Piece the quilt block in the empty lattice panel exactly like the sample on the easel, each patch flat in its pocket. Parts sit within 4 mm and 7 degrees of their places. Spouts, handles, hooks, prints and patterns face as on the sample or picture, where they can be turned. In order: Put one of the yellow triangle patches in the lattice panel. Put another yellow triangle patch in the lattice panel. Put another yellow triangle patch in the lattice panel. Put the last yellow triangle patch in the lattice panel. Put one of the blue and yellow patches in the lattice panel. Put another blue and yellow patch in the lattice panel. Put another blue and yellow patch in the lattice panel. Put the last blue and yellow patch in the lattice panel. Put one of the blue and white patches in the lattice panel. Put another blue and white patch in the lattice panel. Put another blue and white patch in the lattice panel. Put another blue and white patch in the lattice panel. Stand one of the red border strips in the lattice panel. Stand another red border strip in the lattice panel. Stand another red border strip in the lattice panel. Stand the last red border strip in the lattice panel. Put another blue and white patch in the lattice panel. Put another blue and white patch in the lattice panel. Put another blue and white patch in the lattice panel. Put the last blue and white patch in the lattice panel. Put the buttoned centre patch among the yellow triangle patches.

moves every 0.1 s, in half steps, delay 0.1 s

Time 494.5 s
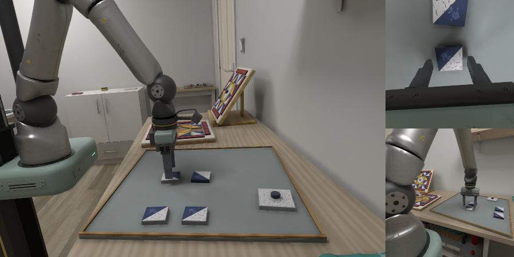C516 R481580413500600500498500400062e425450424

R498516501
hold
R500502500
R500500500502500499487
hold
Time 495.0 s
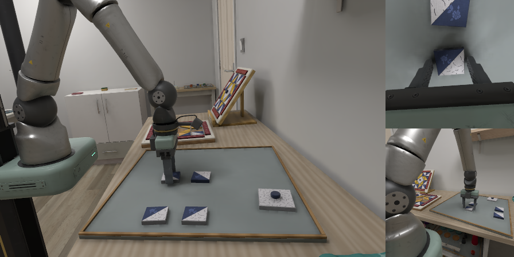C516 R481583413500600500497500400062e428451424

R500500500500500500500
hold
R500498500
R501480502
R502462508
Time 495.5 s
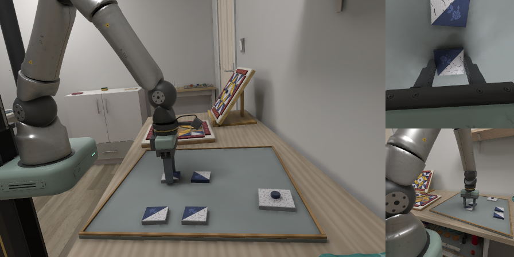C516 R481582414500600500497500400051e427451423

R498454529
R495454553500498500500
R495460577
R494470593501498502500
R493484600
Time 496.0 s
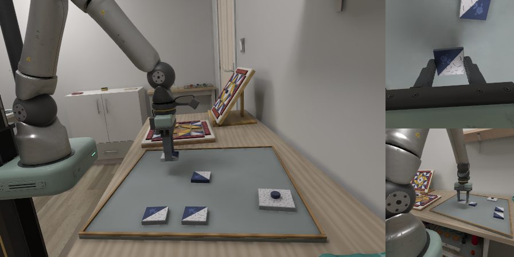C516 R480570427500600500498500400051e419446430

R494496602500498500500
R494500602e502498528
R494500602500498500500
R494500602
R494502602500498500500
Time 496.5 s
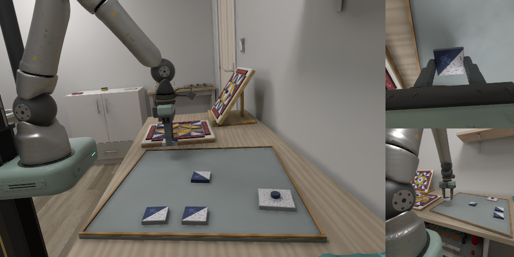C516 R478569455500600499500499400051e418444440

R494502602
R494500602502498499500
R494498602
R493500600501498502500
R494502602
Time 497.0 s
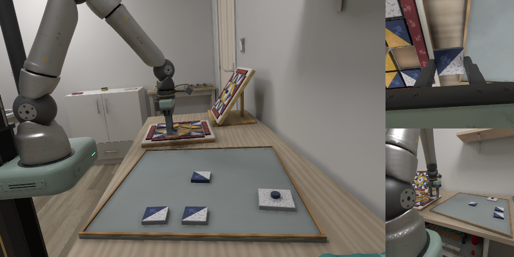C516 R476569484500600500501500400051e421446451

R495506599500498500500
R495518581
R497532561502498499500
R499534536
R499528516
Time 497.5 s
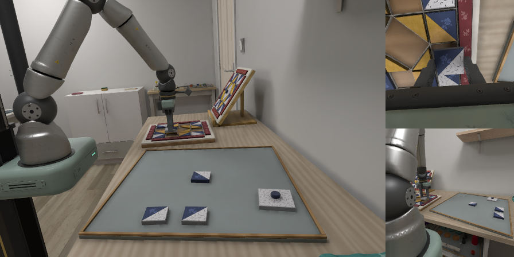C516 R475574506500600500503500400051e427451462

R499516503
hold
hold
hold
R500502500
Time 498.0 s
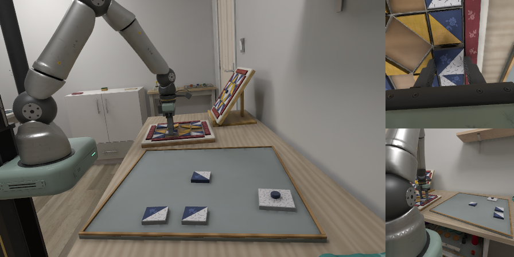C516 R475577507500600500503500400051e429453464

R500504500
R500508500
R500510500
R500508500
R500506500500498500504
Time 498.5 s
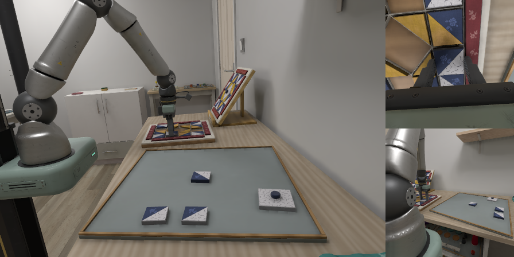C516 R475579507500600500503500400051e430454465

hold
R500498500500500500500
R499480498500502500500
R501462493500506500507
R501454469500518500500
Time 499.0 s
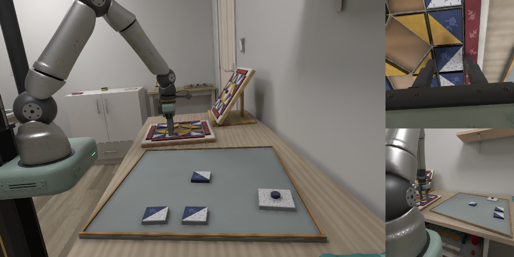C516 R475576507500600500503500400062e429453464

R500458443500530500500
R501474416500534500500
R502492398500534500500
R500500390500534500500
R500500390498534501500
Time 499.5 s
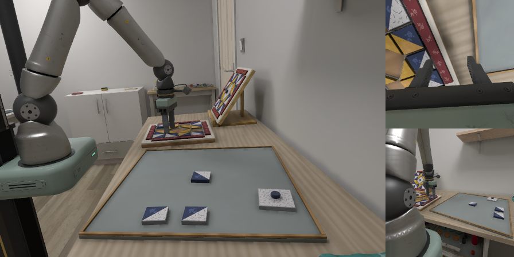C516 R475569486500600500474500403062e420446455

R500500390498534501500
R500500390500534500500
R500500390500534500500
R503500391500534500500
R501500392498534501500
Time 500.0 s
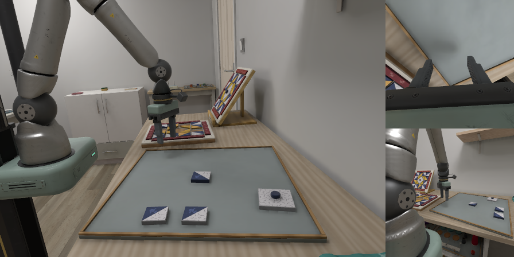C516 R475569455500600500444500417062e416443446

R500500390498534501500
R500500390500534500500
R500500390500534500500
R501500392500534500500
R503500391498532501500e509508461
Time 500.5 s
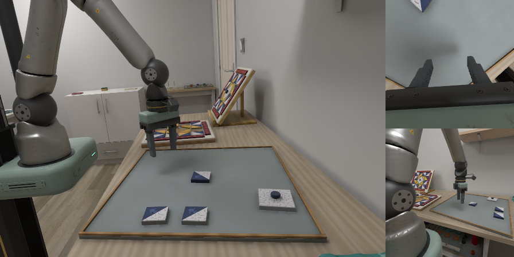C516 R476569425500600501420500440062e416443437

R502500389498534501500e510510460
R500500390500534500500e514510463
R501500392499534498500
R501500392497534499500
R500502390500534500500
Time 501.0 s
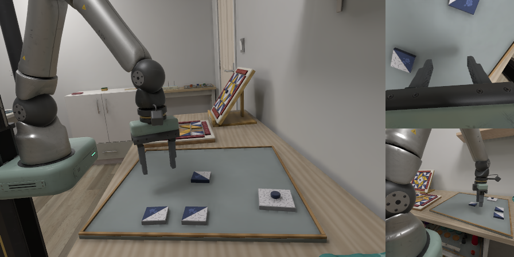C516 R476569394500600500405500469062e419446427

R502508394500534500500
R501522411500534500500
R501534436498532501500
R500534462498524501500
R499526483499514498500
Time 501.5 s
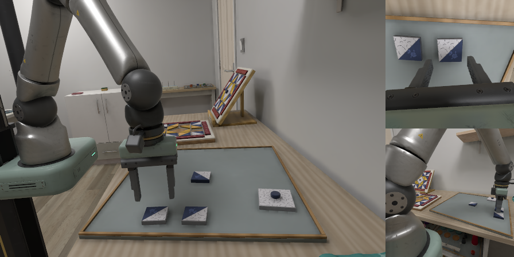C516 R476575370499600500400499500062e427453416

R500514496499506498500
hold
hold
hold
R499516498
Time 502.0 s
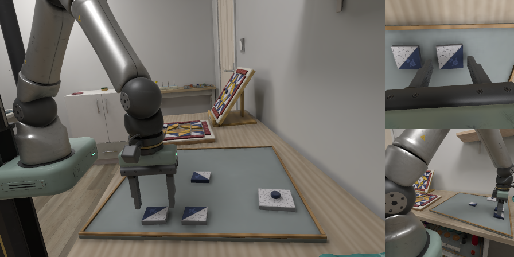C516 R476577369500600500400500504062e429455414

R499530498
R500528500
R500516500500502500500
R498506501
hold
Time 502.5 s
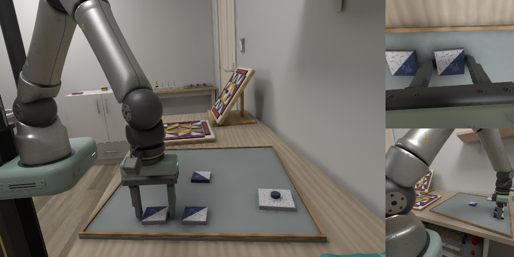C516 R476583369500600500400500505062e432458412

R500500500
R502500499500500500487
hold
hold
hold
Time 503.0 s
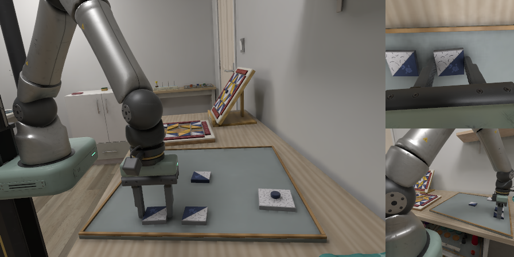C516 R476583369500600500400500505051e432458412

R498498501
R499482503500498500500
R502462508500494500500
R503452530500486500500
R503454556500478500500
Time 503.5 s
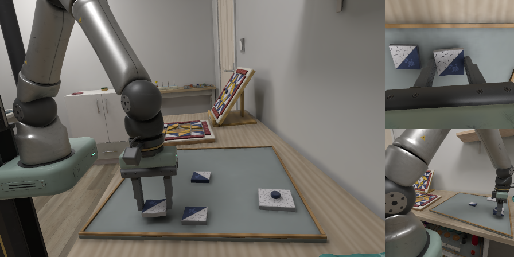C516 R476577371500600500400500502051e430456414

R504460582500474500500
R506470596500474500500
R507484602500474500500
R507494607501474502500
R507500607501474502500
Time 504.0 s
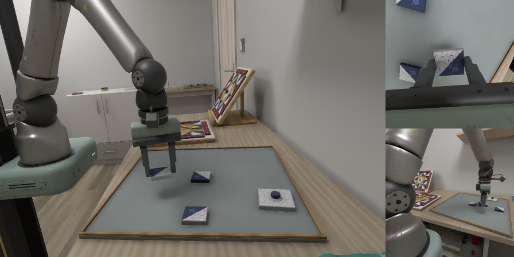C516 R478569395500600500403500477051e422447426

R506502605500476500500
R507500607500476500500
R507500607500474500500
R509500606502474499500
R506500605502474499500
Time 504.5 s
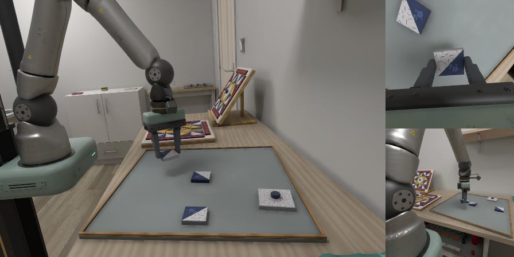C516 R480569425500600499411500454051e419445437

R507500607500474500500
R507500607501474502500
R506500605501474502500
R506500605500474500500
R507500607502474499500e512508525
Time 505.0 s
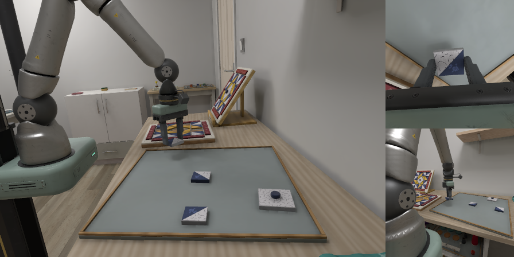C516 R481569454500600499426499433051e419445446

R509500606502474499500e516510526
R508500604500476500500
R507500607500476500500
R507500607500474500500
R507500607502474499500
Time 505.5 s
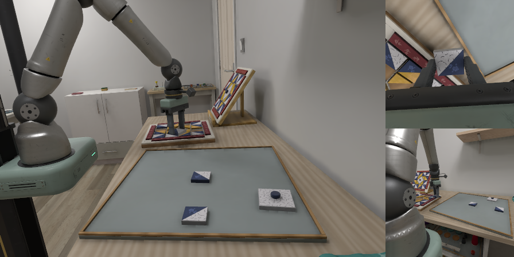C516 R483569484500600499444499417051e423448455

R505502608502474499500
R506500605500474500500
R507500607500474500500
R509500606502474499500
R508500604500474500500
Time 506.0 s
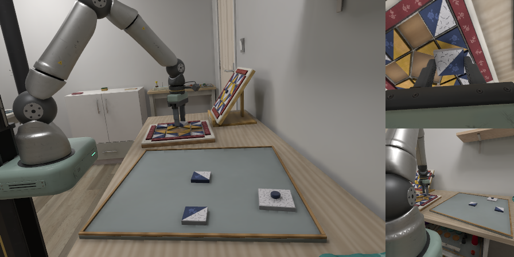C516 R485569514500600500467500406051e429454467

R506500605500474500500
R507502607502474499500
R507506602502474499500
R504520586500474500500
R502532563500476500500
